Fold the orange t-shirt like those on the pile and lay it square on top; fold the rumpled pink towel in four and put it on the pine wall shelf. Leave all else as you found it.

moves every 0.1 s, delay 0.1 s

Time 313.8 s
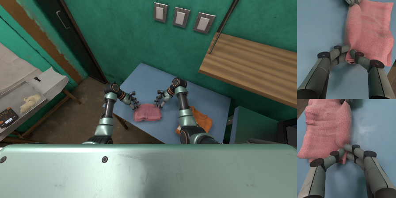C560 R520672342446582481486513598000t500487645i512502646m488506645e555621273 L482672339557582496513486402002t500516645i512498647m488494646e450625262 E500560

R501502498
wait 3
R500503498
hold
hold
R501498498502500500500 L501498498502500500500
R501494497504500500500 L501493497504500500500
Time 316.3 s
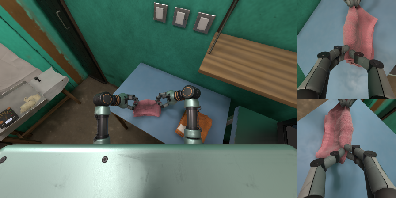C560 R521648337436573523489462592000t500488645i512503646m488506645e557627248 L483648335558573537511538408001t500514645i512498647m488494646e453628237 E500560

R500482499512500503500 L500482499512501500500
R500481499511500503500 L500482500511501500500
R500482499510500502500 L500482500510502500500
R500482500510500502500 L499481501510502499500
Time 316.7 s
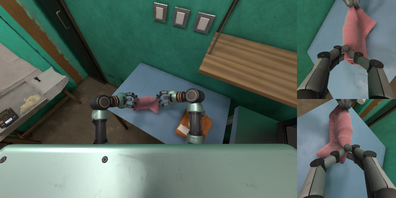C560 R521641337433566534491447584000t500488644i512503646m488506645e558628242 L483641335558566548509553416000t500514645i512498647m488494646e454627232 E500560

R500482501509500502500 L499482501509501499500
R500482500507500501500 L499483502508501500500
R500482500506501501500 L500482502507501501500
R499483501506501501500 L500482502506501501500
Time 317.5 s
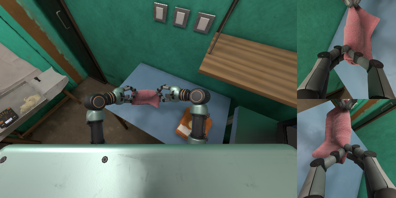C560 R520626339432556547493432573000t500488644i512503646m488506645e557628240 L482626338559556558506569428000t500513644i512499647m488494646e453627232 E500560

R500491501 L500491501
R500496499501500500500
L500499499
hold
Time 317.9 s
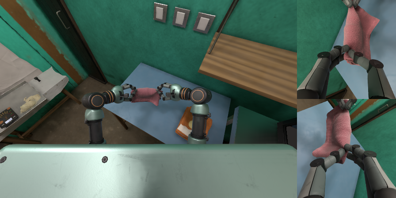C560 R520623340432555549494429571000t500488644i512503646m488506645e557628241 L482623339560554559506571430000t500513644i512499647m488494646e452627233 E500560

hold
hold
hold
L500499498
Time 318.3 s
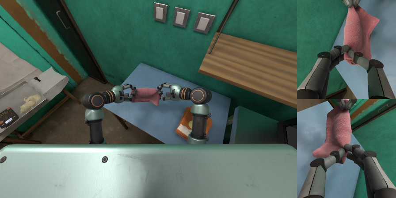C560 R520623340432555549494429571000t500488644i512503646m488506645e557628241 L482623339560554559506571430000t500513644i512499647m488494646e452627233 E500560

hold
hold
hold
hold
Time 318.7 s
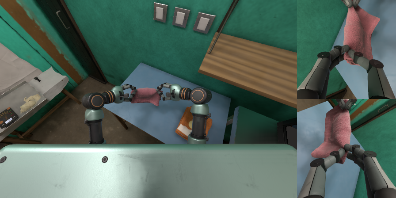C560 R520623340432555549494429571000t500488644i512503646m488506645e557628241 L482623338560554559506571430000t500513644i512499647m488494646e452627233 E500560

hold
hold
hold
hold
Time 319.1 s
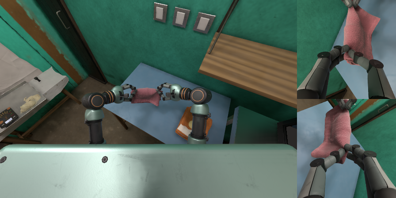C560 R520623340432555549494429571000t500488644i512503646m488506645e557628241 L482623338560554559506571430000t500513644i512499647m488494646e452627233 E500560

hold
hold
hold
hold
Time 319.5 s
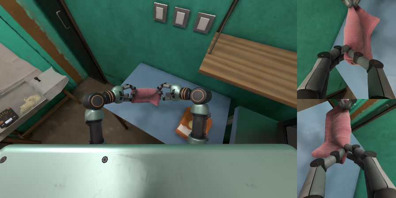C560 R520623340432555549494429571000t500488644i512503646m488506645e557628241 L482623338560554559506571430000t500513644i512499647m488494646e452627233 E500560

hold
hold
hold
hold
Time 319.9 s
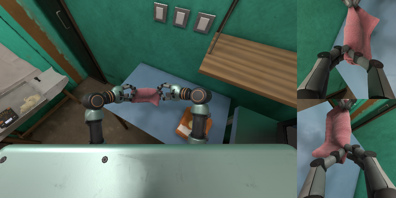C560 R520623340432555549494429571000t500488644i512503646m488506645e557628241 L482623338560554559506571430000t500513644i512499647m488494646e452627233 E500560

hold
hold
hold
B499500494
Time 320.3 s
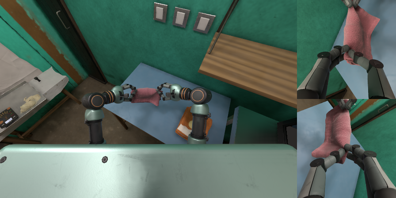C560 R520623340432555549494429571000t500488644i512503646m488506645e557628241 L482623338560554559506571430000t500513644i512499647m488494646e452627233 E500560

B497500482
B494499469
B492498458
B491497449
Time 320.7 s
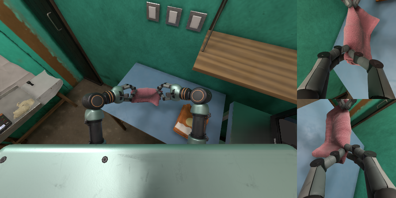C560 R520623339432555549494430571000t500488644i512503646m488506646e557627241 L482623338560554559506571430000t500513644i512499646m488494646e452627232 E500560

B490497440
B488498431
B487498428
R499499499 B486497423
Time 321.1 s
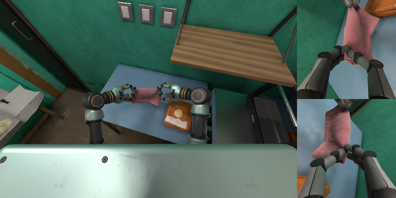C560 R520623339432555549494429571000t500488644i512503646m488507646e556628242 L482623338560554559506571430000t500513644i512499646m488495646e451627232 E500560

B486497422
B487498426
B488498429
B488497434
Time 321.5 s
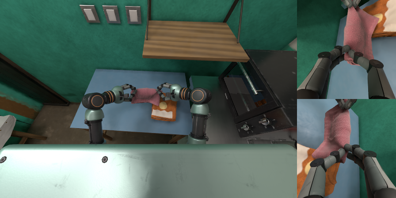C560 R520623340432555549494429571000t500488644i512503646m488507646e555628243 L482623338559554559506571430000t500513644i512500646m488495646e451627232 E500560

Li500512493 B490498443
B492498452
B494499462
B495499475
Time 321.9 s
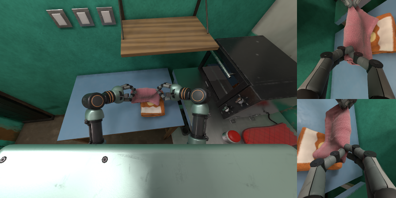C560 R520623340432555549494429571000t500488644i512503646m488507646e556628242 L482623339559554560506571430000t500512644i512508642m488495646e452627233 E500560

B497499487
hold
hold
hold
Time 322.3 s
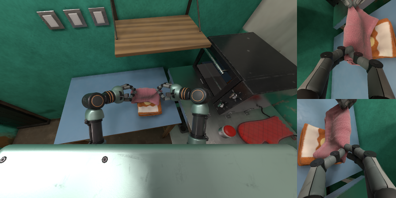C560 R520623340432555549494429571000t500488644i512503646m488507646e557628241 L482623339559554560506571430000t500512644i512508642m488495646e452627233 E500560

hold
hold
hold
hold
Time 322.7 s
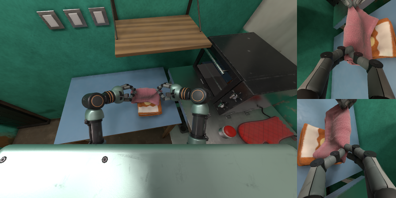C560 R520623340432555549494429571000t500488644i512503646m488507646e557628241 L482623338560554559506571430000t500512644i512508642m488495646e452627233 E500560

R500497499 L500497499
R500492499e500493500 L500492499e500493501
R500485499e501485500 L500485499e500485500
R500480499e501480500 L500480499e500480500
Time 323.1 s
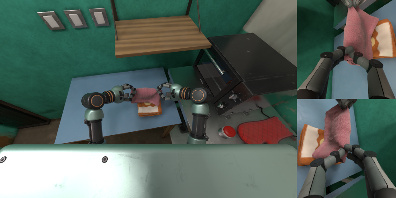C560 R520623340432555549494429571000t500488644i512503646m488507646e556628241 L482622338559554559506571430000t500512644i512508642m488495646e452628233 E500560

R500476499e500479502 L500476499e500479502
R500473499e499479503 L500473499e501479504
R500475499e500479502 L500475499e501479502
R500478499e500479500 L500478499e500479500
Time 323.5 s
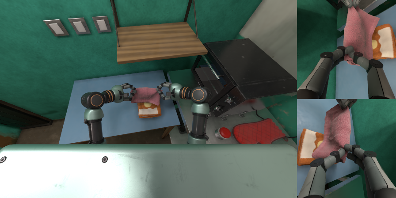C560 R520621340432555549494429571000t500488644i512503646m488507646e556629242 L482621338559554560506571430000t500512644i512508642m488495646e452628234 E500560

R500479499e501479500 L500479499e500479500
R500479499e500480500 L500479499e500480500
R500478499e500479501 L500478499e500479501
R500479499e500480500 L500479499e500480500
